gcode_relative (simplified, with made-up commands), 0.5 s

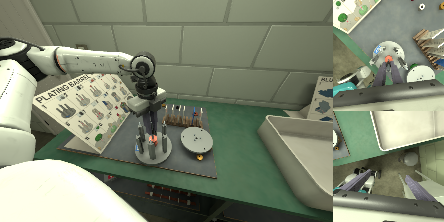R 383 -348 289, 0 0 -100, 0 -100 0, 128. L 380 269 143, 0 0 -100, 98 -18 0, 18. Head 32 38. Camera 143 46 489, 67 42 -62, 53 -85 0

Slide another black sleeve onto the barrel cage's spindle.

T2 G91 G1 X0.0 Y0.2 Z-37.8 A-0.4 B-0.1 C0.0 S27.9
